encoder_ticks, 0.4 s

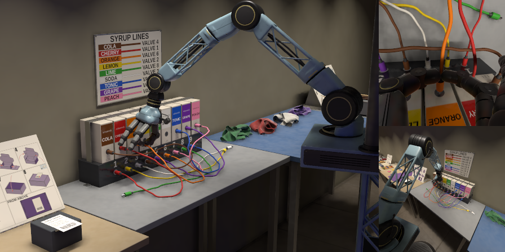R joints 6 45 10 88 3 35 -73, 867 51 151, 21 15 -97, 29 93 21, 0, tips 0 -14 158, 30 108 169, 0 9 161, -30 108 169. Torso joints 583. Base. Camera -78 2043 781, 34 -91 -24, -94 -35 0
2119,2560,2165,3050,2078,2449,1213,0,0,-14,158,30,108,169,0,9,161,-30,108,169,583,0,0,2048

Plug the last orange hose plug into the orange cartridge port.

2119,2574,2164,3034,2073,2445,1208,0,0,-11,156,30,108,169,0,2,157,-30,108,169,583,0,0,2048
